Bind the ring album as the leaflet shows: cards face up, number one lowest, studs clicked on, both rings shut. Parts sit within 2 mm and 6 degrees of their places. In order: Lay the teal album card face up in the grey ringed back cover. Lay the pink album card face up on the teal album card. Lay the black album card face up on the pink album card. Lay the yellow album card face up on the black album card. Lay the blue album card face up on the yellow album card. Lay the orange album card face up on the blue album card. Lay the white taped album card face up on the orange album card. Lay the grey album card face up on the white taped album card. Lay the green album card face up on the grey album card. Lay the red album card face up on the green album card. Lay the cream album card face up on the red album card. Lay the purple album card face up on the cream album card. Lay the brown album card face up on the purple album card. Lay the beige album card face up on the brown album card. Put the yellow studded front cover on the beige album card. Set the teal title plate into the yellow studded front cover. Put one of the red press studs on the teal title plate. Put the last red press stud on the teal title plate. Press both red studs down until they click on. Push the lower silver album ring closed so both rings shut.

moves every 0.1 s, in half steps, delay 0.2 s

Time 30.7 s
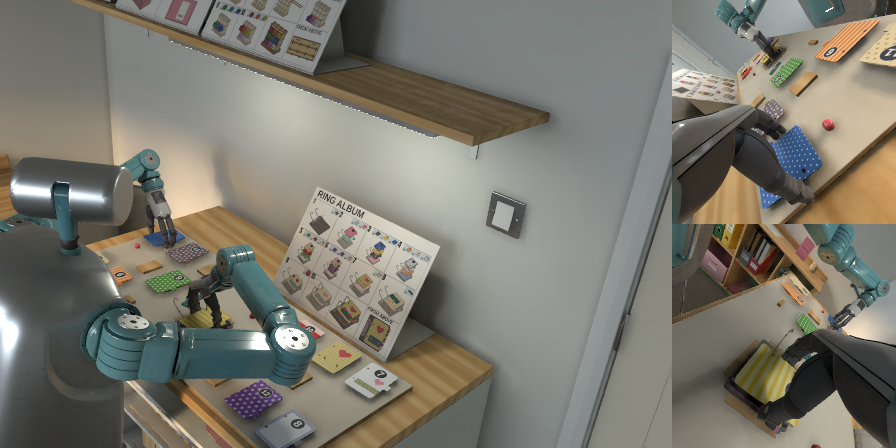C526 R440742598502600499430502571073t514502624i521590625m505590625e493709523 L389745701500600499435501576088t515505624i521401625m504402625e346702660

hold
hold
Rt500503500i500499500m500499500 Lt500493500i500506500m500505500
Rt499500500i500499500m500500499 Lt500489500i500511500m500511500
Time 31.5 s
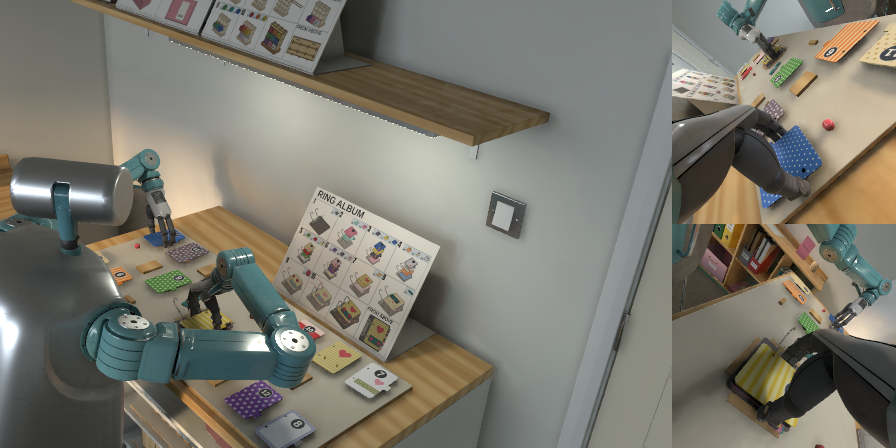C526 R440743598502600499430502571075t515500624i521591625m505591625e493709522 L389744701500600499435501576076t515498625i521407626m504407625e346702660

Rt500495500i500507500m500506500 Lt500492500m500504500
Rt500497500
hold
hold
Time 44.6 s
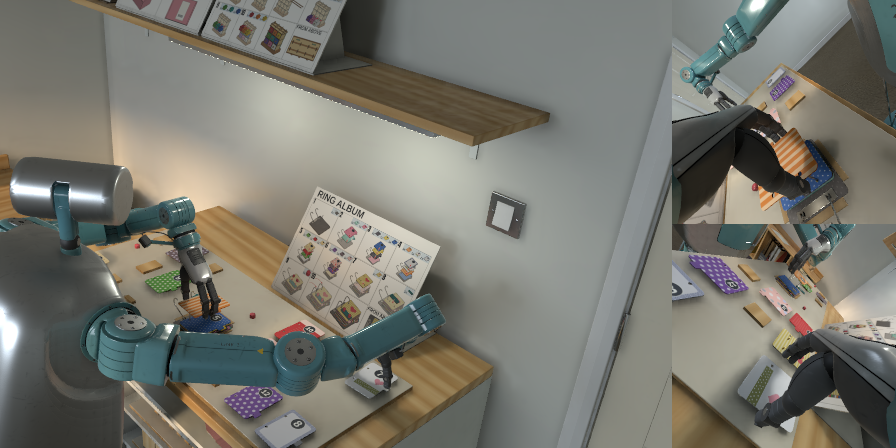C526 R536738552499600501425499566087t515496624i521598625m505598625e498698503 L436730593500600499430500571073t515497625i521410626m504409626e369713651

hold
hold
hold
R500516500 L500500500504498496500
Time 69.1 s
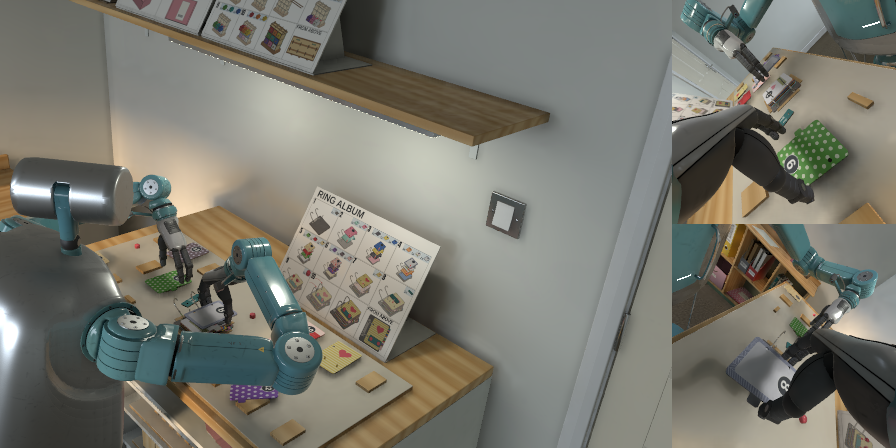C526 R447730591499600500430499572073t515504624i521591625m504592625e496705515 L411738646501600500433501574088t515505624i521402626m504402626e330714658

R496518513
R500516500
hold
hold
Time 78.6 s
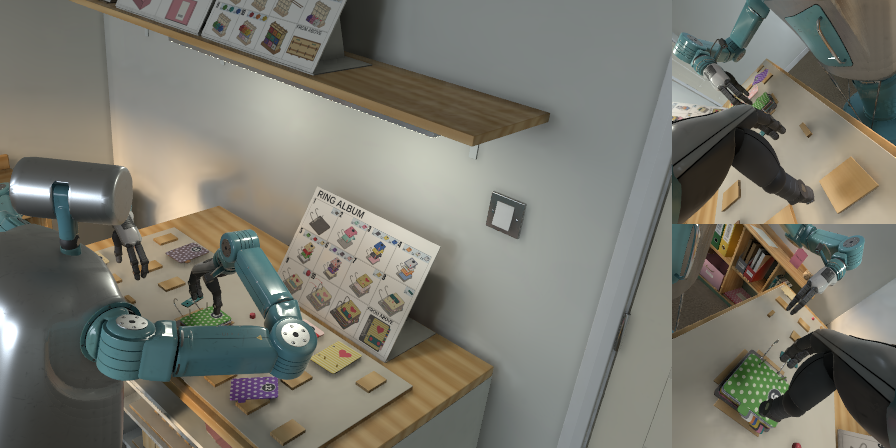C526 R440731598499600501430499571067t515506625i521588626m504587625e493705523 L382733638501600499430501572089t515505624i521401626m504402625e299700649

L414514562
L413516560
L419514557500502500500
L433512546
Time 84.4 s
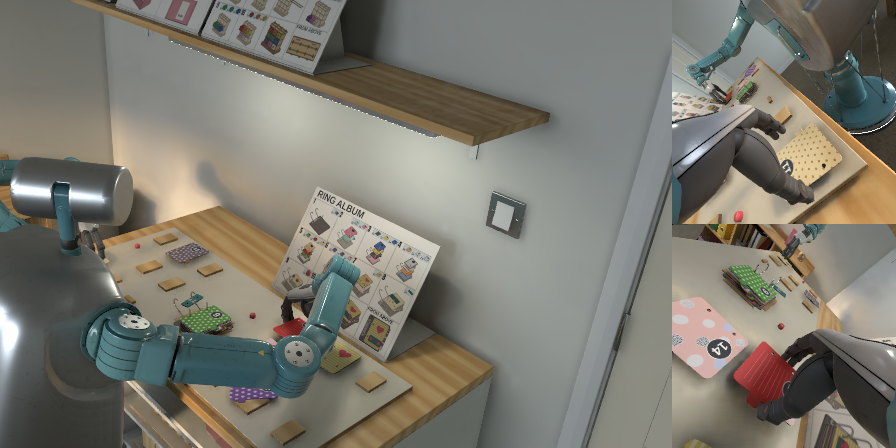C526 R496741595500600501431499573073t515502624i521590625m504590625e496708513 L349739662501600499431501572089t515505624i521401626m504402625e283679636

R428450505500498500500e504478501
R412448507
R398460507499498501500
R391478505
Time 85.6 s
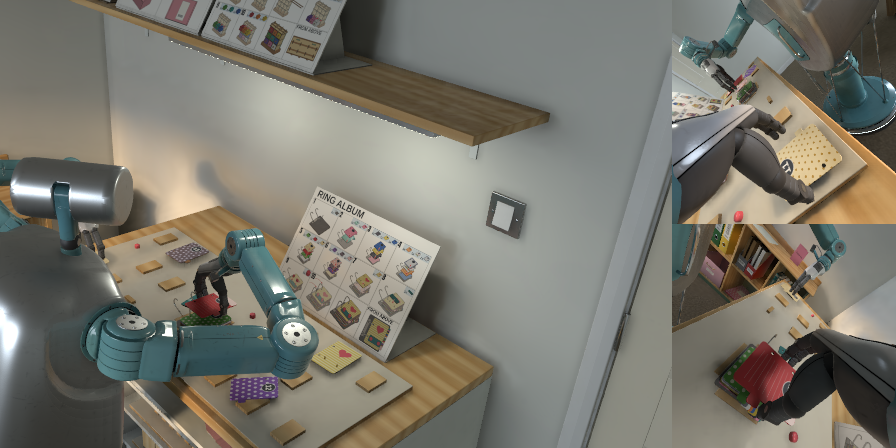C526 R443730598501600501430500571073t515502624i521590625m504590625e494704522 L349738662501600499431501572089t515505624i521401626m504402625e283679636

hold
hold
R501506501500498500500 L499516501
R501514501501496499500 L499528501
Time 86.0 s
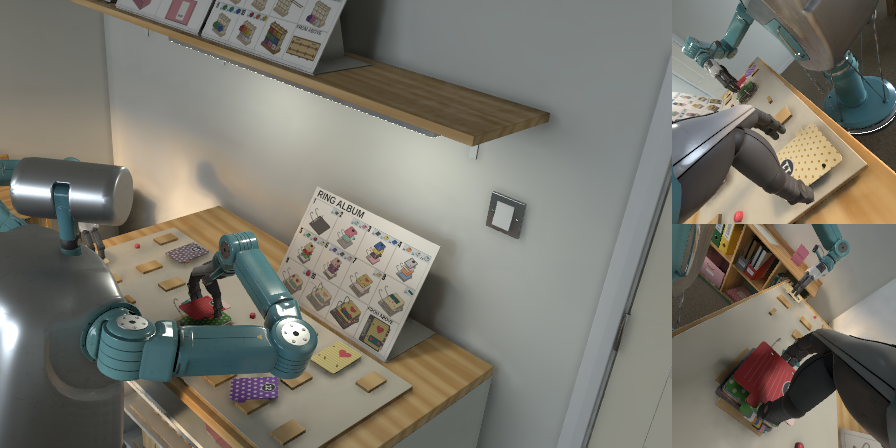C526 R440732598500600501430500571073t515502624i521590625m504590625e493705524 L349739662501600499431501572089t515505624i521401626m504402625e283679636

R501518501 L500530500
R501518499 L500522500
R501524499 L500512500
R500528500 L500504500
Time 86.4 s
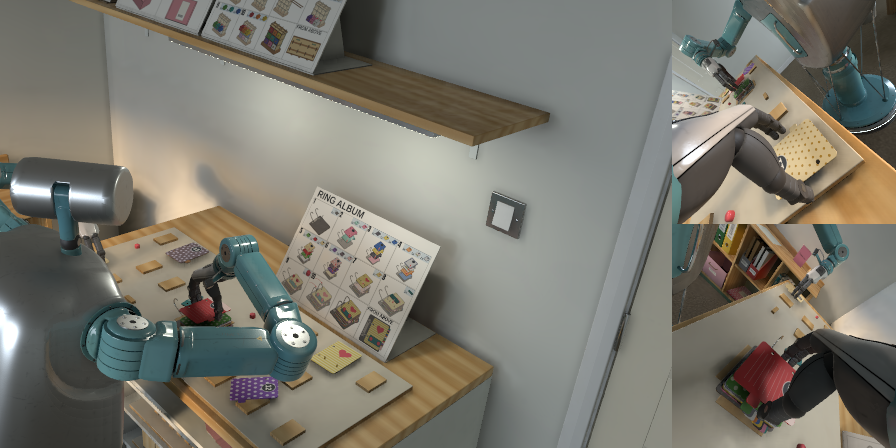C526 R441735598501600501429500570073t515502624i521590625m504590625e493706523 L349743662501600499431501572089t515505624i521401626m504402625e284680636

R500518500
R500506500
hold
hold
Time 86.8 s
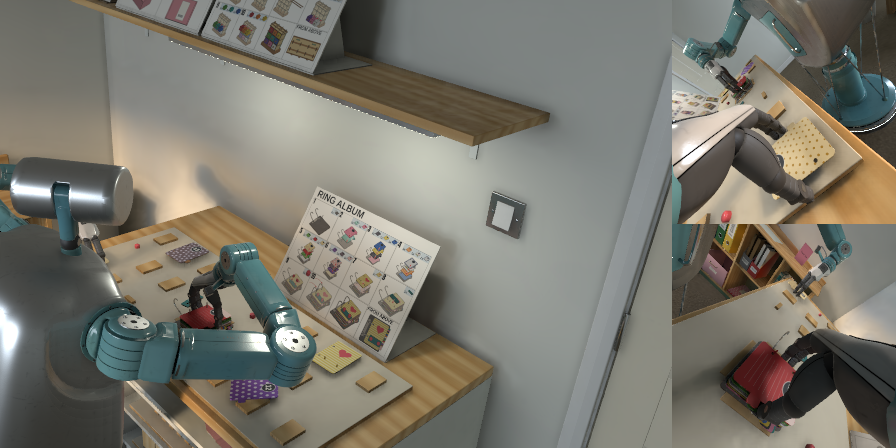C526 R441739598501600501429500570073t515502624i521590625m504590625e493709522 L349744662501600499431501572089t515505624i521401626m504402625e284680637

Rt500502500i500499500m500499500 Lt500493500i500505500m500506500
Rt501500500i500499500m500499500 Li500511500m500511500
Rt500499500i500501500m500501500 Lt500494500m500506500
Rt500498500i500502500m500502500 Lt500494500i500504500m500505500
Rt500498500i500503500m500503500 Lt500496501i500499500m500501500
Rt500497500i500503500m500504500 Lt500493501i500501500
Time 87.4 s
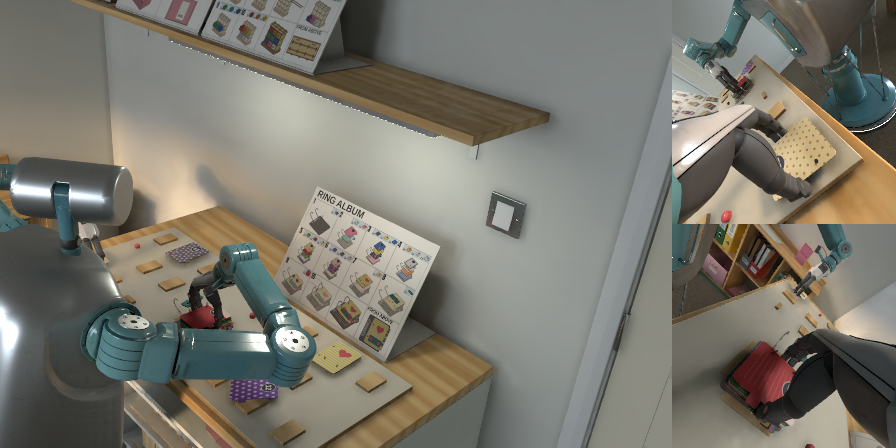C526 R441739598501600501429500570074t516501624i521590625m504590625e493709522 L349744662501600499431501572074t516499624i521410626m504410625e284680637

Rt500498500i500504500m500504500 Lt500494501
Li500503500m500502500
Ri500501500
Rt500501500
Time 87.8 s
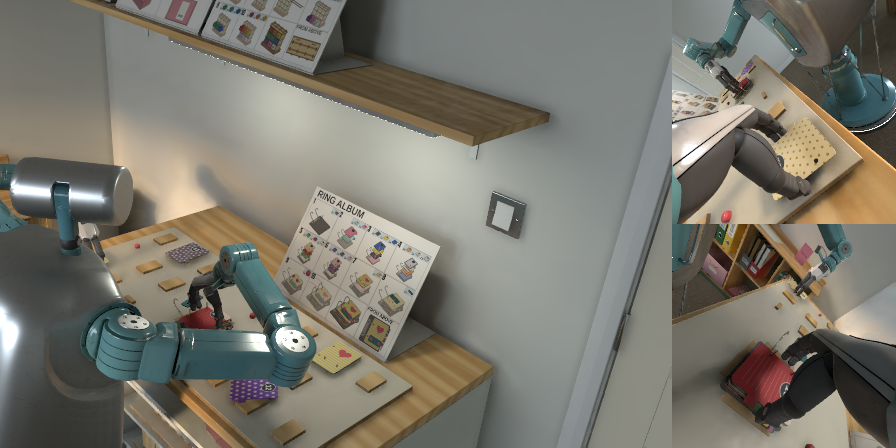C526 R441739598501600501429500570082t516498624i521594625m504594625e493709522 L349744662501600499431501572073t516497625i521409625m504409625e284680637

R500492500
R500474500
R500460500 L500490500
R500456500 L500474500
R510466487499506499500 L510460493
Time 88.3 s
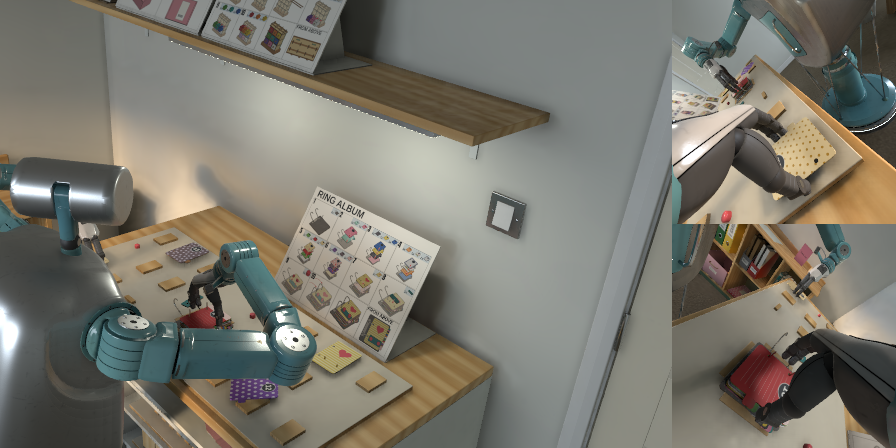C526 R441736598501600501429500570082t515498624i521595625m504595625e493708523 L349744662501600499431501572073t516497625i521410625m504409625e284680637

R526480464500516497500 L528452480
R546490439500526497500 L551456465
R559492420499528499500 L569466453
R567496412497528497500e514484382 L580478444
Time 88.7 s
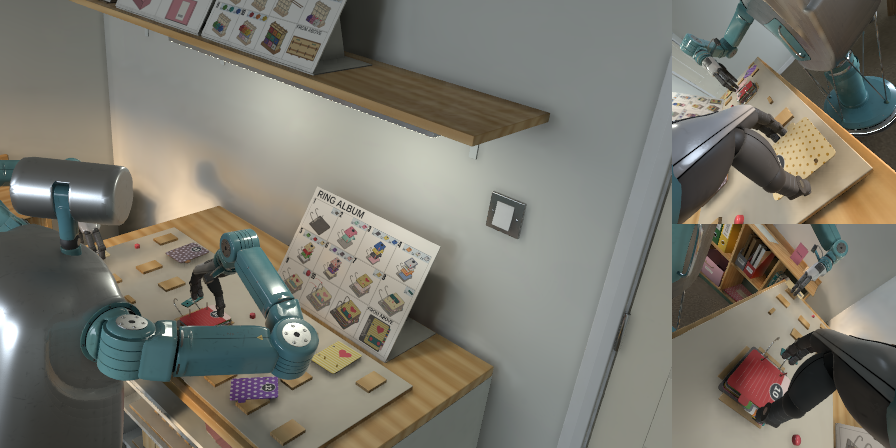C526 R443729595502600501432501574082t515498624i521595625m504595625e495704520 L351737660501600499431501572073t516497625i521410625m504409625e283680636

R570498409497528497500 L584486440
R568500407497528497500 L586492438499498499500
R567500409497526497500 L588494438
R568504410497526497500 L587494440e574580547
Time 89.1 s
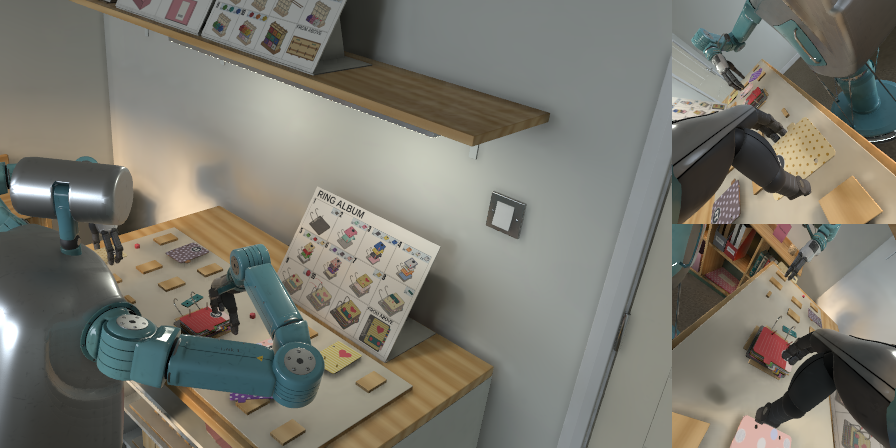C526 R456728577504600500449502586082t515498624i521595625m504595625e498701496 L367732649500600500431501572073t516497625i521410625m504409625e288687642

R568510410497528497500 L587494440e590570546
R563520416497528497500 L587494440e598558540
R556534426496528496500 L586494438
R543540442496528496500 L586494438500498500500
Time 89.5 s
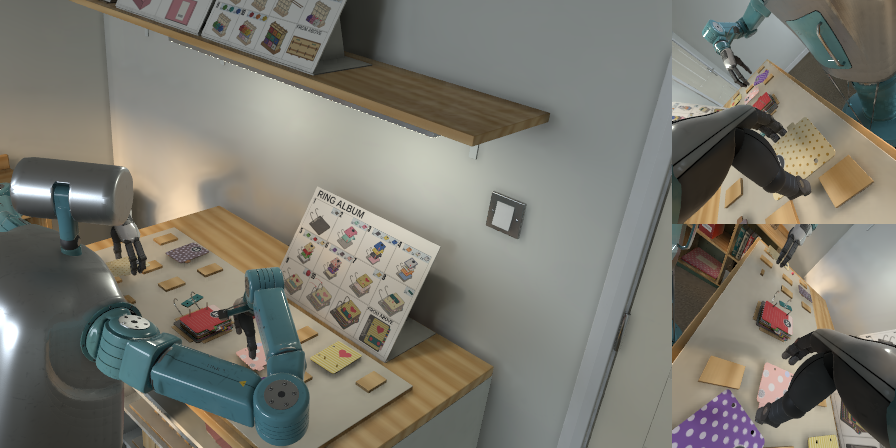C526 R471729558506600498467504594082t515498624i521595625m504595625e492698469 L385731636501600499430501572073t516497625i521410625m504409625e303703652

R531534457499528496500 L587496440
R518520476500520497500 L588496441
R508508489499510499500 L587498440
L588500441
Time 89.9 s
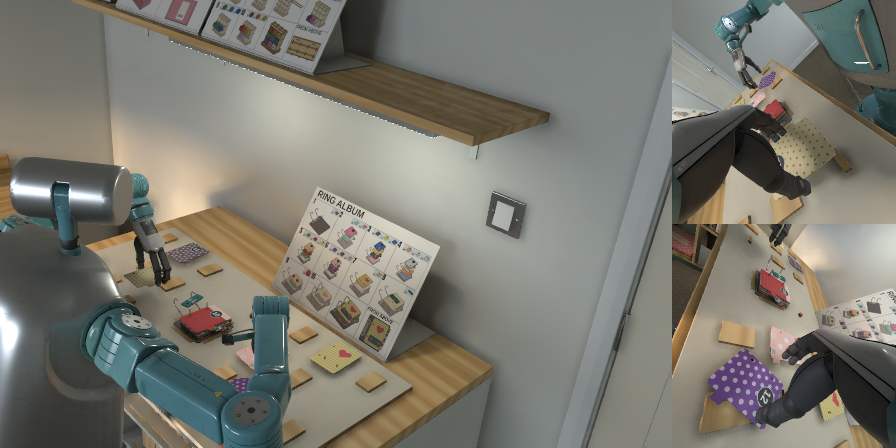C526 R480736545508600495487506599082t515498624i521595625m504595625e482693453 L403729624500600499430500571073t516497625i521410625m504409625e326712657

L587502442
L587502442
L587502442
L580502447
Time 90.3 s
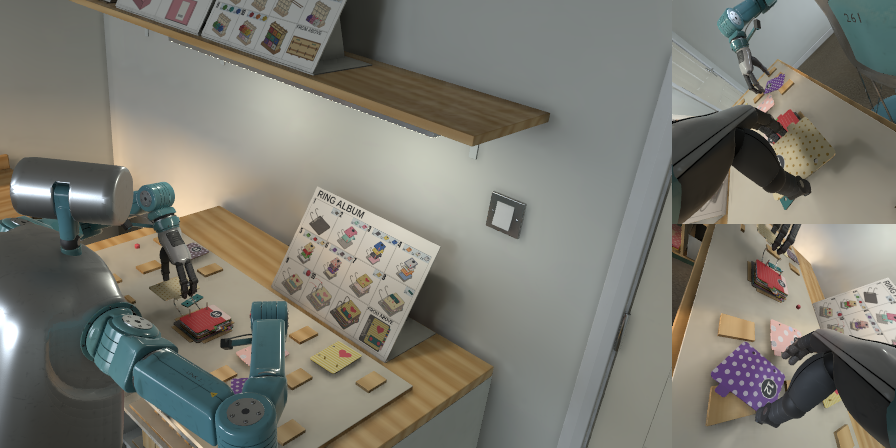C526 R481737544508599494492507599082t515498624i521595625m504595625e481692451 L422729611500600499430500571073t516497625i521410625m504409625e350715657

L567502457
L545508471500498497500
L521518487e511504494
L504520499
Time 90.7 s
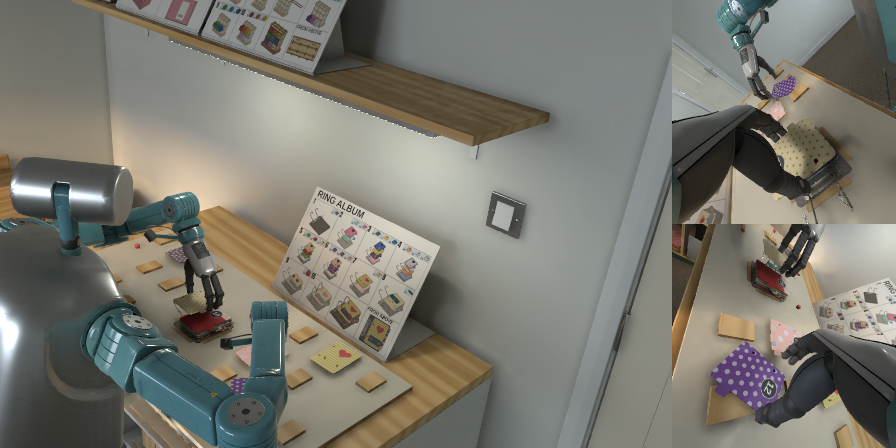C526 R481737544508599494491507599082t515498624i521595625m504595625e481692452 L438730600500600499430500571073t516497625i521410625m504409625e369714651

L500512503
hold
L500500500
hold
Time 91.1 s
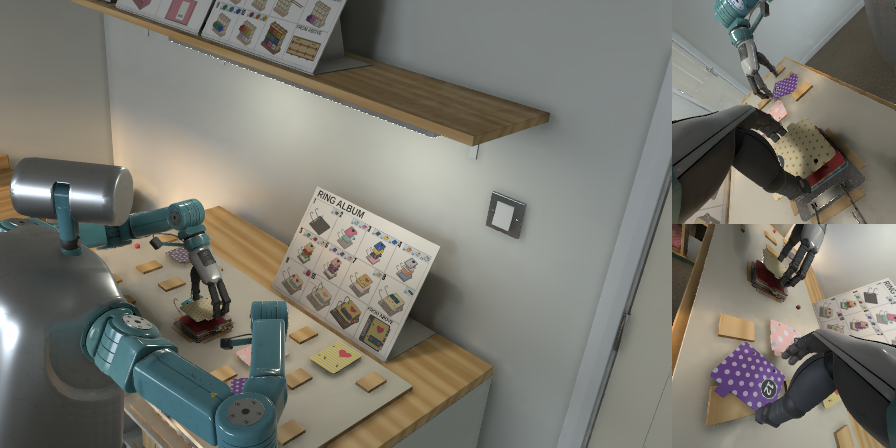C526 R481737544508599494491507599082t515498624i521595625m504595625e481692452 L441733598501600499429501571073t516497625i521410625m504409625e370715650

hold
R503504497 L499504499501502501500
R504508496 L500510497
R504518496 L500514497501502501500
R504524499503500500500 L500516500
R503524500 L500520500
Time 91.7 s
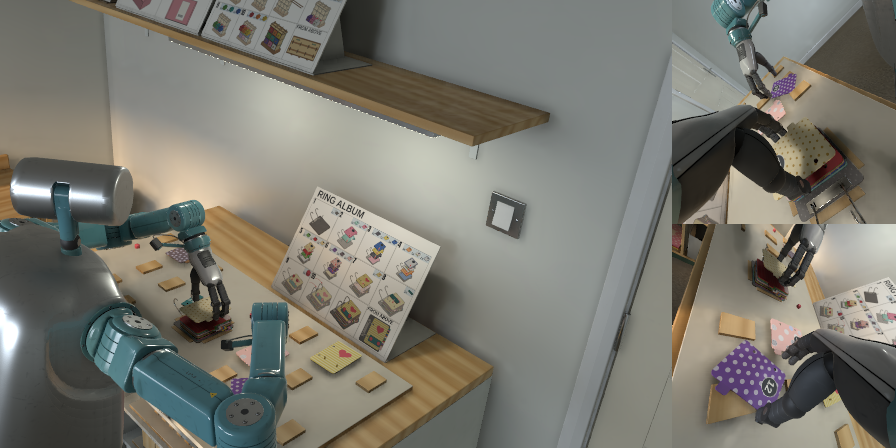C526 R482738543508599494491507599082t515498624i521595625m504595625e481692451 L441734598500600500430500571073t516497625i521410625m504409625e370716650

R501518499 L500522500
L499516499
hold
hold
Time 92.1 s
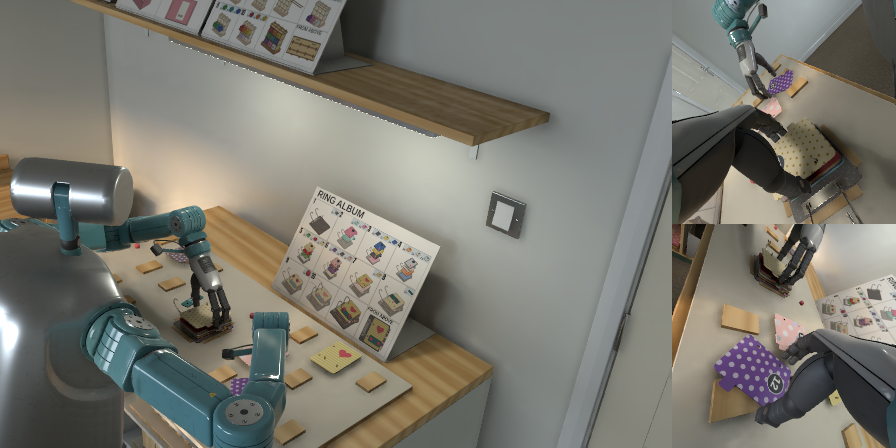C526 R482743543508600495491506599082t515498624i521595625m504595625e480692450 L441738598500600500430500572073t516497625i521410625m504409625e370718650

hold
Rt500508500i500494500m500494500 Lt500498500i500501500m500501500
Rt500513500i500489500m500489500 Lt501500500i500501500m500501500
Rt500513500i500488500m500488500 Lt500501500i500499500m500499500
Rt500501500i500499500m500494500 Lt500502500i500498500m500498500
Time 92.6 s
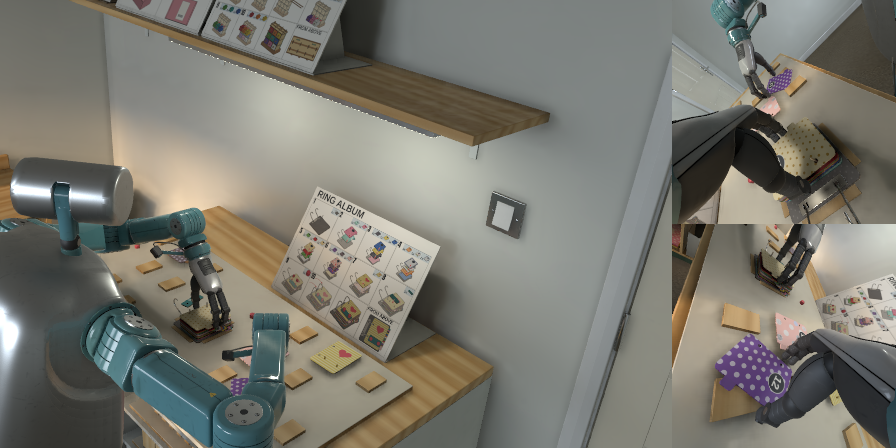C526 R482743543508600495491506599079t516500624i521594625m504594625e480692450 L441738598500600500430500572073t516497625i521409625m504409625e369718650

Rt500507500i500499500m500499499 Lt500502500i500497500m500497500
Rt500508500i500499500 Lt500503500i500497500m500496500
Rt500512500i500494500m500496499 Lt500504500i500494500m500494500
Rt501508500i500497500
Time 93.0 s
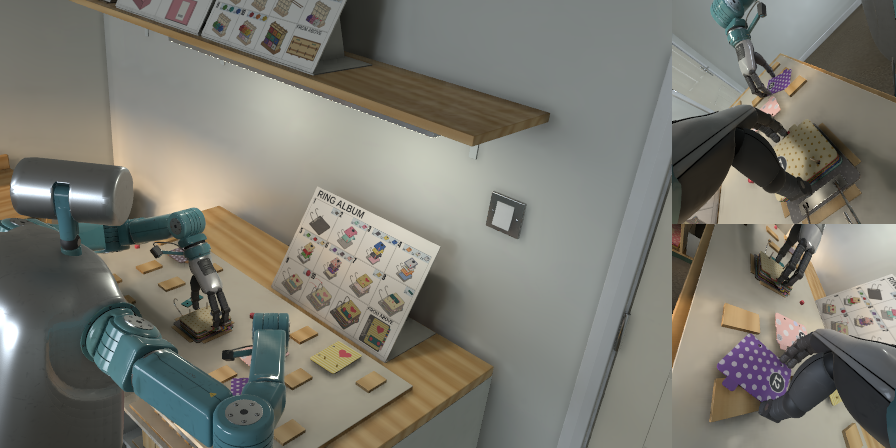C526 R482743543508600495491506599066t515506624i521586625m504588625e480692450 L441738598500600500430500572077t516500625i521408625m504407625e369718650

Rt500507500i500495500m500495500 Lt499502500
Rt500507500
Rt500508500i500494500
Rt501509499m500499500
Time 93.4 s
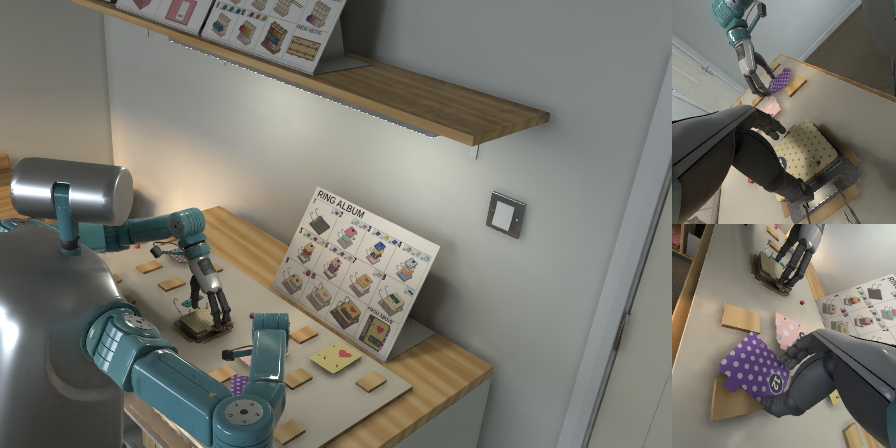C526 R482743543508600495491506599056t515513624i521584625m504584625e480692450 L441738598500600500430500572087t516504624i521402625m504402625e369718650

Rt501510499i500493500m500499500
Rt501511499i500492499m500498500
R500500500t501512499i499491499 L501484501
R500496500t501513498i499490499 L501454501
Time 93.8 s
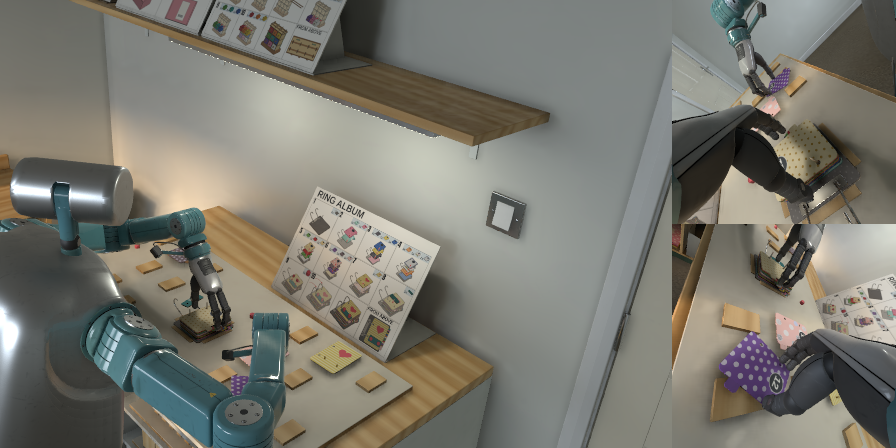C526 R482743543508600495491506599054t515514624i521584626m504582625e480692450 L441738598500600500430500572088t515504624i521401625m504402625e369718650

R500490500 L495446517
R500486500t501510499i500491500 L485468544500498500500
R494482509499496501500t500490501i500503500 L475492574
R488476521499488501500m500500501 L470500588
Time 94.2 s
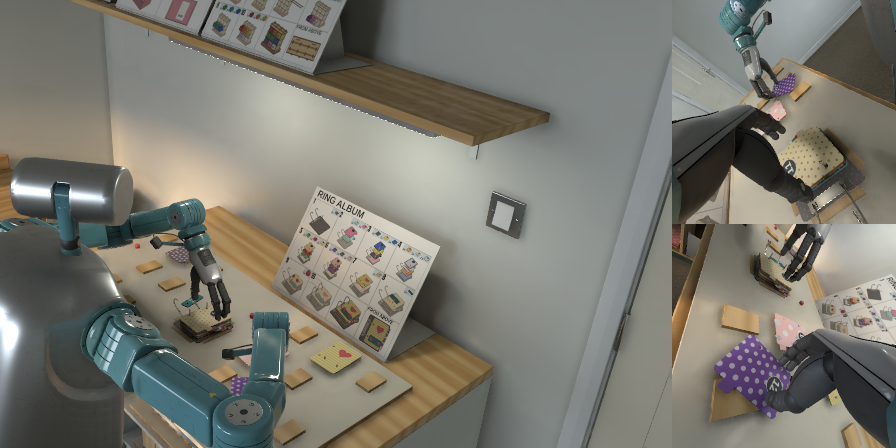C526 R482742543508600495491506599040t515523623i521577625m504581625e480692450 L441731599500600500430500572088t515504624i521401625m504402625e370714650

R489482520501488501500i500504500 L479500561
L493498524
hold
L500500500500500500500
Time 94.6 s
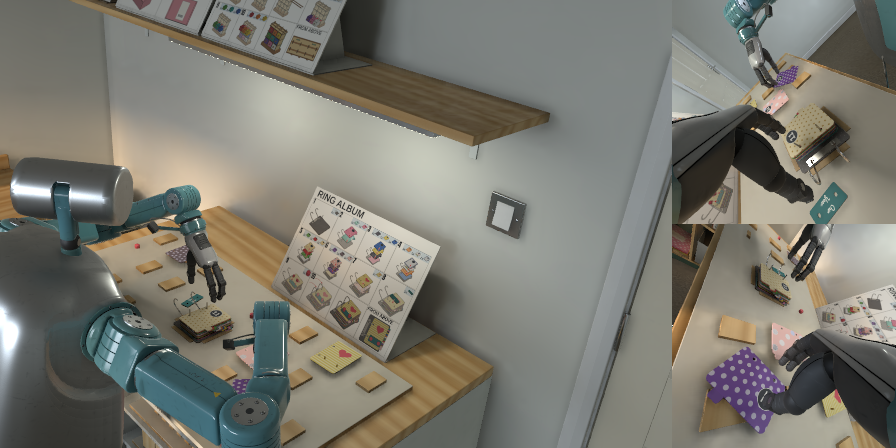C526 R480738546507600495486506599050t515515624i521580625m504581625e482693453 L436730614501600500430501571088t515504624i521401625m504402625e361714655

R500492500e499496499 L499492499e501500496
R499476499e499486499 L499476499e501490487
R497458497501500499500e496474499 L500458497501500499500e503474480
R499450499e497472500 L499450499e501464479
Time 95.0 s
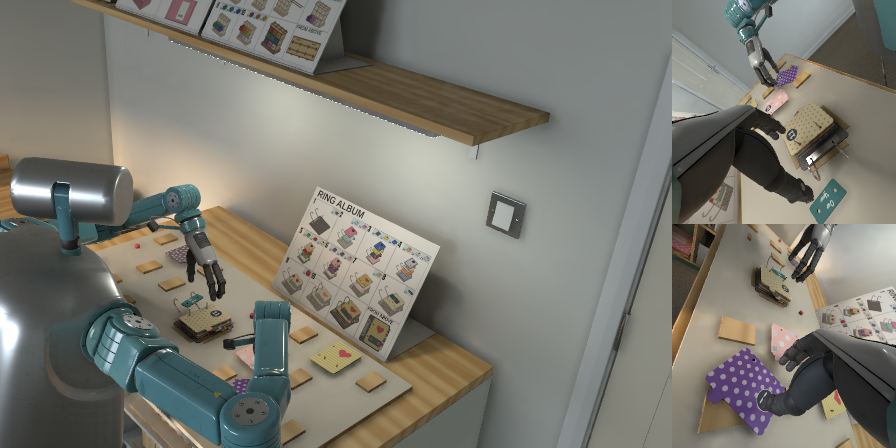C526 R480737546507600496485505599052t515514624i521580625m504581626e482693453 L435729614501600500430501571088t515504624i521401625m504402625e361714654

R500450500e499476504 L499450499e503464480
R501458501e500482506 L501458501e503468480
R501472501499500501500e499486507 L501474501e498474479
R501490501e500498506 L501490501499500501500e498490484
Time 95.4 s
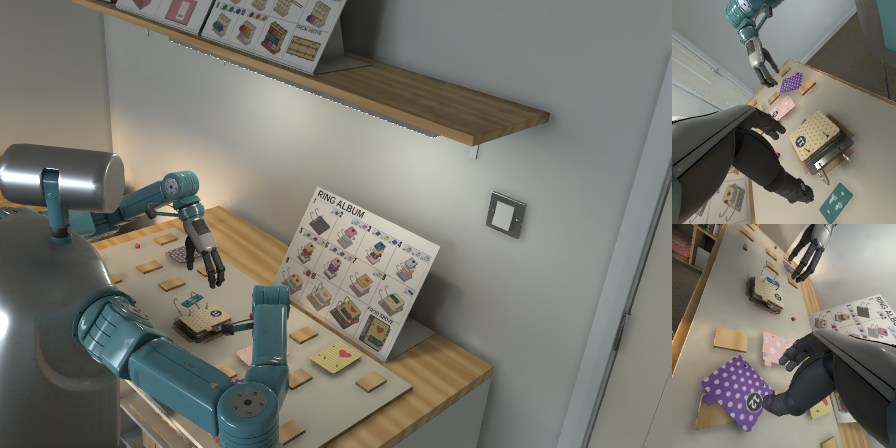C526 R480727546508600496485505599052t515514624i521580625m504581626e482688453 L435719614501600500430501571088t515504624i521401625m504402625e361707650

Re500506503 L501502501
L501504501
hold
hold
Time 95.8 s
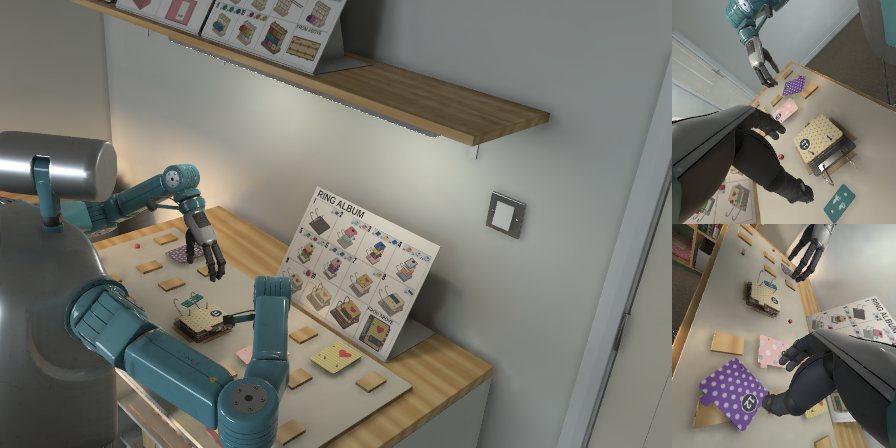C526 R480724546507600496485505599052t515514624i521580625m504581626e481687454 L435716614500600500430501571088t515504624i521401625m504402625e361705647

R497498497 L499500504
R486502486500504500500t500494500i500505500m500505499 L492506528
R471510475500510500500t500489500i500511500m500511499 L482512555500498500500
R473538476500514497500t500486500i500514500m500514500 L473516580
